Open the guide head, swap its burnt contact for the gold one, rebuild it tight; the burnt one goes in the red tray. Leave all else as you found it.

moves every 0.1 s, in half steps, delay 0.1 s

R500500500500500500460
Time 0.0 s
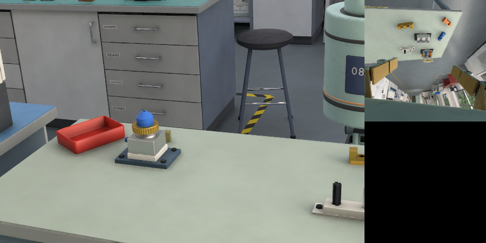C522 R620556555493574433590475463176e634397679

R492502500502502499460
R479508501503506497460
R464512504505512495500
R450516504508518494460
R435518507510522492460
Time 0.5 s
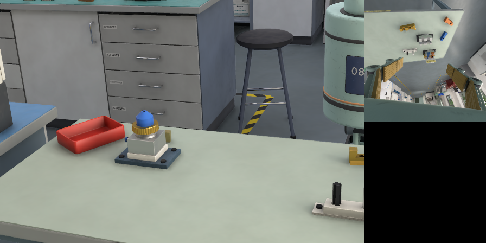C522 R614558555491576436586474457142e633397677

R421524506511528490460
R412526508513530489460
R407526509513530489463
R399528511513532489500
R392528511513534489500
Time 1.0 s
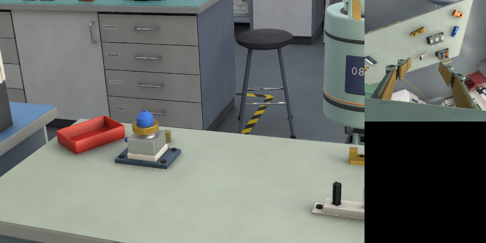C522 R593566557485584449568471432091e626399668

R388528513513536487500
R388526514511534488500
R390526515511534488500
R394528514511534488500
R394530512511534490500
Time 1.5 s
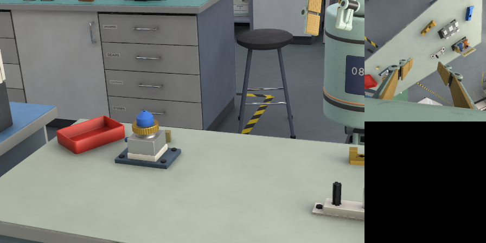C522 R569572559483591462543472414090e617403659

R398530513512534493500
R399530511512536493500
R399530511511536490500
R399530511511534490500
R399532509510534492500
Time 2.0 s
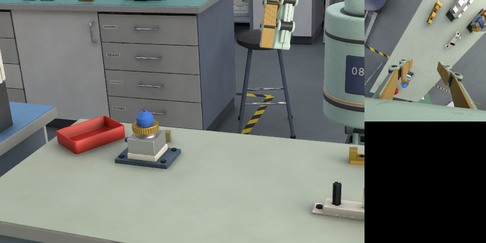C522 R543580562485596476512477403090e601410649

R402532507508534492500
R399530509508534494500
R399530509508534494500
R399532509508532494500
R399532509508532494500
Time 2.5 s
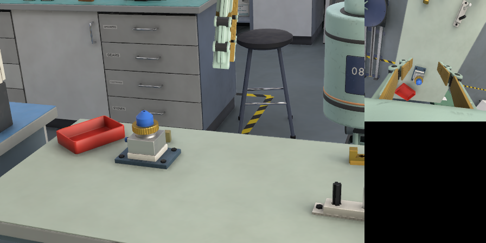C522 R514589565490599488477487404090e578422638

R399532509508532494500
R402532507506532493500
R400534507506532493500
R404536508505530495500
R406536506505528497500
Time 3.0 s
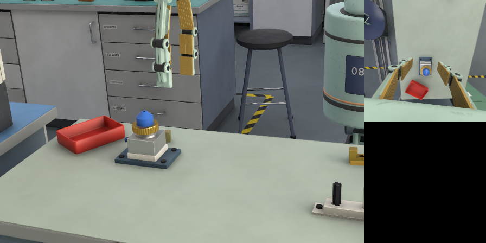C522 R488598568498600497449496414090e556438632

R421532506505524497500
R437524504502518499500
R463516501502512500500
R481508502
R494504499499502504500
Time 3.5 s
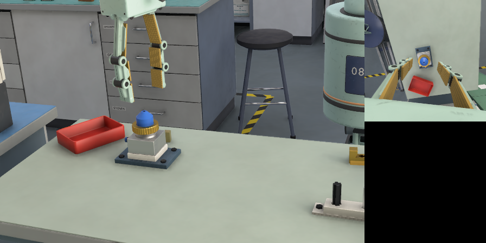C522 R474603569502600500437501422090e545448629

R498502500
hold
hold
R500508502500516500488
R501522504500532500500
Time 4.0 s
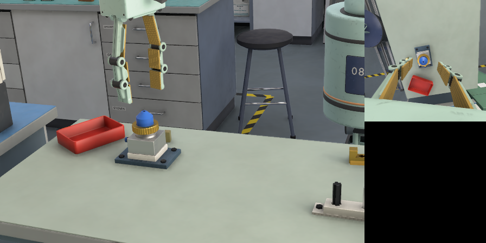C522 R473604569500600500436500423090e545448629

R500542508500538500500
R502556511500538500500
R500560508500538500500
R501556504500538500500
R500548502500538502500
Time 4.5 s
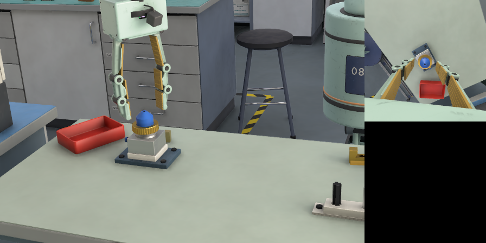C522 R473616571501600500413501450079e542453627

R500538502500538502500
R500524500500538500500
R500514500500540500500
R500506500500556500500
R500500500500572500500
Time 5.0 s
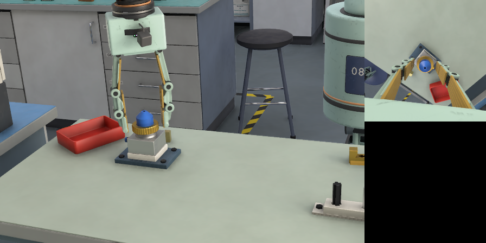C522 R473624571501600500400501492078e539457625

R500498500500580500500
R500500500500582500500
R500500500500582500500
R500500500500582500500
R500500500502582500500
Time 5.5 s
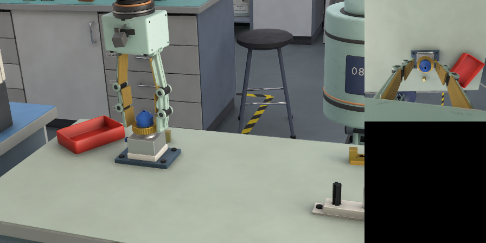C522 R473624571501600500417501556078e539457625

R500498500502582500500
R500502500500582500500
R500500500500582500500
R500500500500582500500
R500500498500582500500
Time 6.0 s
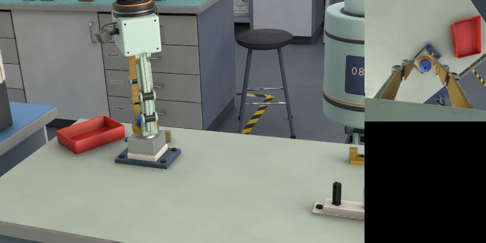C522 R473624571500600500480500598078e539457625

R500500500500582500500
R500500500500582500500
R500500500500582500500
R500500500500582500500
R500500500500582500500
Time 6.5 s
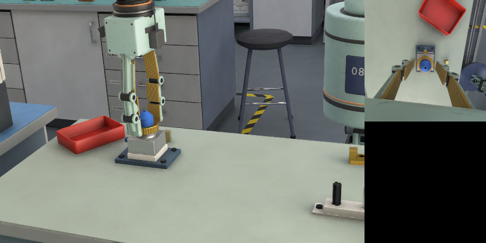C522 R473624571500600500553500585078e539457625

R500500500500582500500
R500500500500582500500
R500500500500582500500
R500500500500582500500
R500500500500582500500
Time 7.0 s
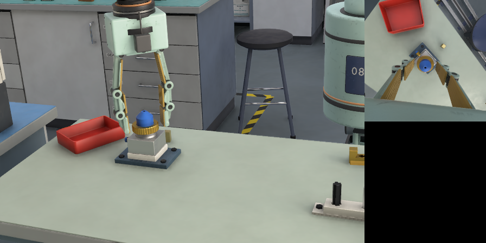C522 R473624571500600500597500524078e539457625

R500500500500580500500
R500500500500582500500
R500500500500582500500
R500500500500576500500
R500500500500548500500
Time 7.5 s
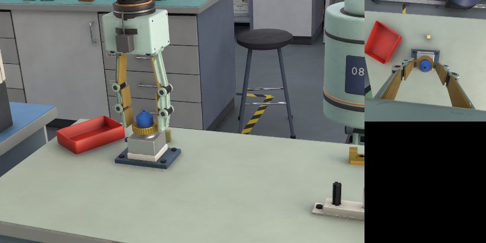C522 R473624571500600500584500445078e539457625

hold
R500500500500502500500
R500500500500500500469
hold
R500500500
hold
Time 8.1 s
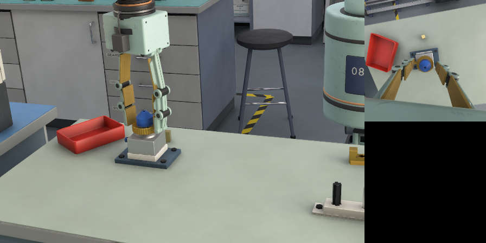C522 R473624571500600499579500439076e539457625

hold
hold
hold
hold
hold
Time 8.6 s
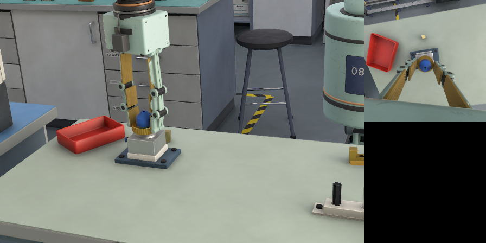C522 R473624571500600500579500439059e539457625

hold
R500500500500466500500
R500500500500430500500
R500500500500416500500
R500500500500416500500
R500500500500416500500
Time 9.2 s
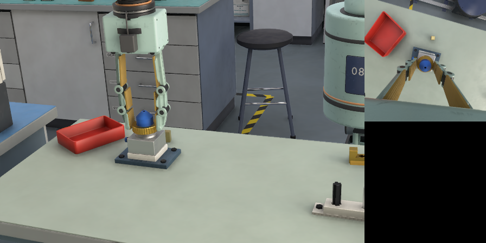C522 R473624571500600500598500482059e539457625

R500500500500416500500
R500500500500416500500
R500500500500416500500
R500500500500418500500
R500500500500418500500
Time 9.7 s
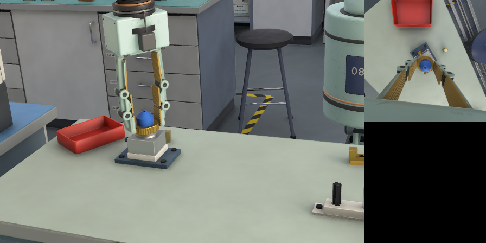C522 R473624571500600500583500556059e539457625

R500500500500418500500
R500500500500416500500
R500500500500416500500
R500500500500418500500
R500500500500418500500
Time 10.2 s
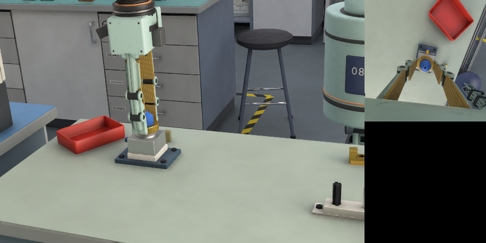C522 R473624571500600500520500598059e539457625

R498500500500418500500
R498500500500416500500
R498500500500418500500
R500500500500416500500
R500500498498418500500
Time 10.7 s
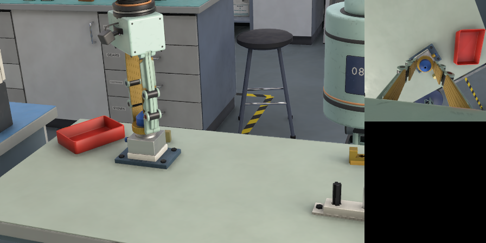C522 R473623571500600500440500580059e539457625

R500500498498418500500
R498500500498416500500
R498500500498416500500
R498500500498418500500
R500500498498418500500
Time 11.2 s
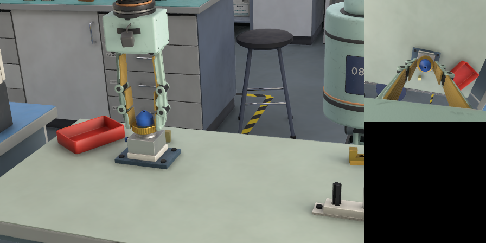C522 R473623571500600500401500516059e539457625

R500500498498416500500
R500500498500416500500
R500500498500418498500
R500500498500418498500
R500500500500418498500
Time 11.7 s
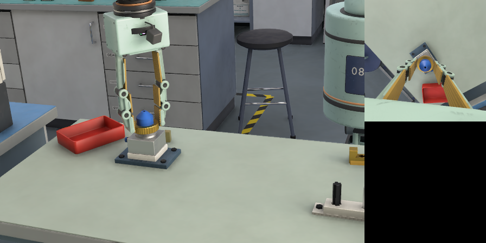C522 R473623571500600500418500442059e539457625

R500500500500418498500
R500500498500416498500
R500500498500416498500
R500500498500418498500
R500500498500418498500
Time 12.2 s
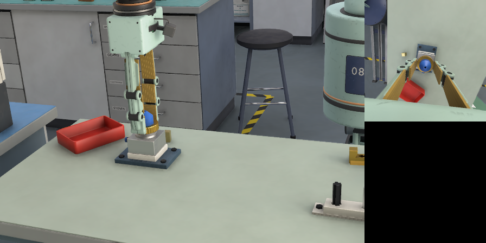C522 R473623571500600500482500402059e539457625

R500500500500416498500
R500500500500416498500
R500500500500428498512
R500500498500458500500
hold
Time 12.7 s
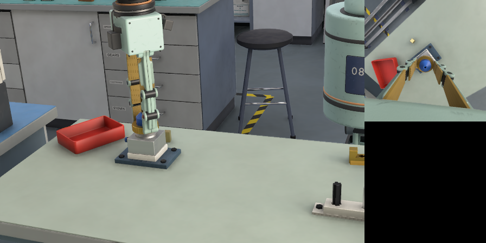C522 R473623571500600500543500410064e539457625

hold
R500502502500512498500
R500502502500542498500
R500500500500570500500
R500498500500582500500
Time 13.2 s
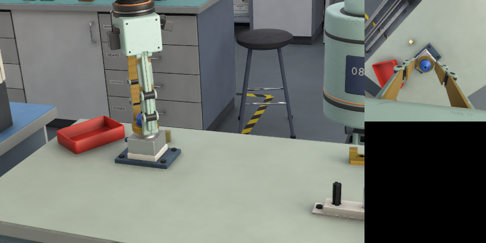C522 R473624571500600500519500402071e539457625

R500500500500584500500
R500502500500584500500
R500500500502582500500
R500498500502582500500
R500500500500584500500
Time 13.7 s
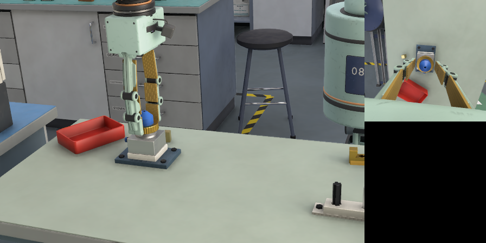C522 R473623571500600500452500412071e539457625

R500502500500584500500
R500500500500584500500
R500500498500582500500
R500500500500582500500
R500500500500582500500
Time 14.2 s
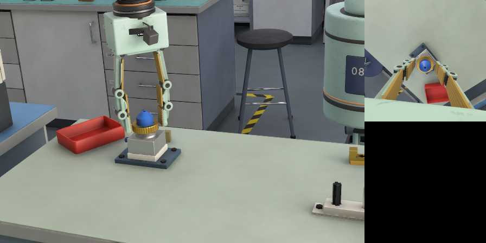C522 R473623571500600500404500471071e539457625

R500500500500584500500
R500500500500584500500
R500500500500584500500
R500500500500582500500
R500500500500582500500
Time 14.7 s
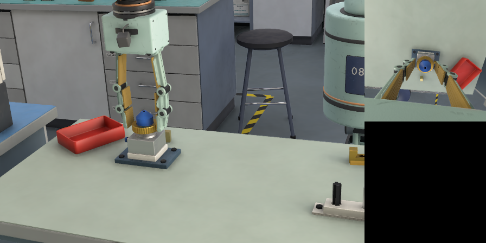C522 R473623571500600500415500553071e539457625

R500500500500582500500
R500500500500584500500
R500500500500582500500
R500502500500582500500
R500502500500582500500
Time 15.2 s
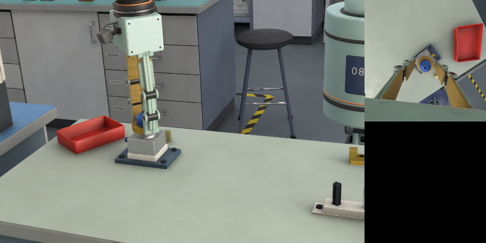C522 R473624571500600500468500595071e539457625

R500500500500584500500
R500498500500584500500
R500500500500584500500
R500500500500582500500
R500500500500582500500
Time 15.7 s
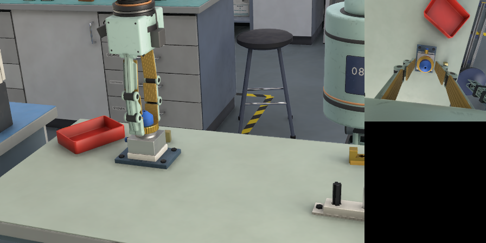C522 R473624571500600500544500590071e539457625

R500500500500584500500
R500500500500584500500
R500502500500582500500
R500500500500582500500
R500500500500584500500
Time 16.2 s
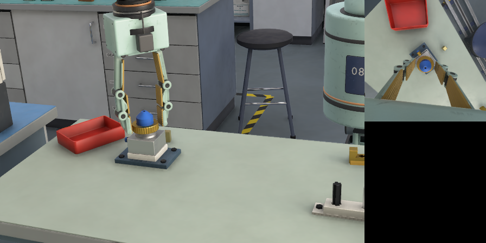C522 R473624571500600500594500534071e539457625

R500500500500584500500
R500500500500582500500
R500500500500582500500
R500500500500582500500
R500500500500568500500
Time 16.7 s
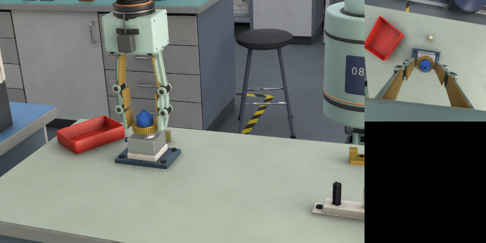C522 R473624571500600500591500458071e539457625

R500500500500536500500
hold
hold
R500500500500498500476
hold
hold
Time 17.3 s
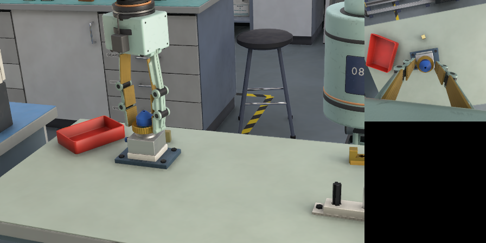C522 R473624571500600500579500438071e539457625

hold
hold
hold
hold
hold
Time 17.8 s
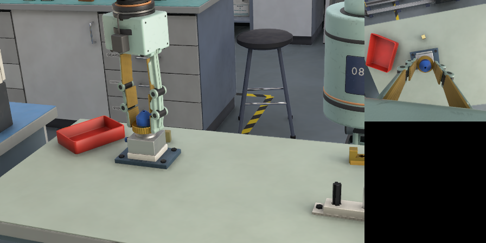C522 R473624571500600500579500439059e539457625

R500500500500466500500
R500500500500432500500
R500500500500416500500
R500500500500418500500
R500500500500418500500
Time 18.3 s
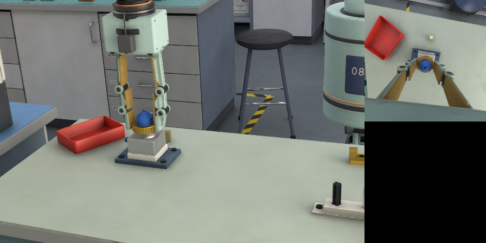C522 R473624571500600500597500474059e539457625

R500500500500416500500
R500500500500416500500
R500500500500416500500
R500500500498416500500
R500500500498418500500
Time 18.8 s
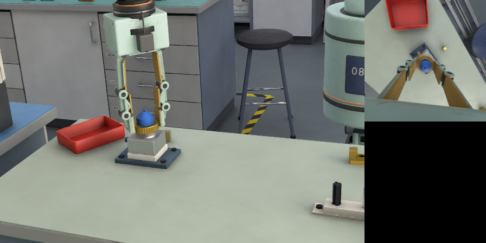C522 R473624571500600500583500556059e539457625

R500500500500418500500
R500500500498418500500
R500500500498416500500
R500500500500416500500
R500500500500418500500
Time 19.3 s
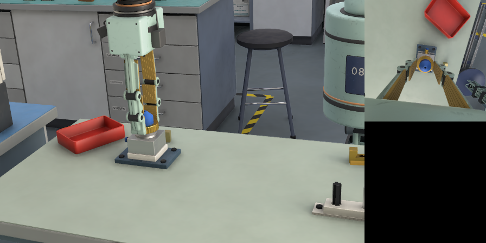C522 R473624571500600500528500596059e539457625

R498500500498418500500
R498500500500416498500
R498500500500416498500
R500500500500416498500
R500500500500416498500
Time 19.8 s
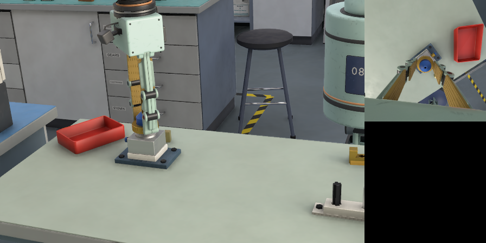C522 R473624571500600500447500585059e539457625

R500500500500418498500
R498500500500418498500
R499500498500416498500
R500500498500416498500
R500500498500416498500
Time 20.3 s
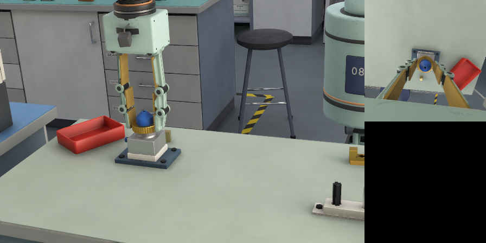C522 R473624571500600500405500531059e539457625

R500500500500418498500
R500500500500418498500
R500500498500416500500
R500500498500416500500
R500500498500418500500
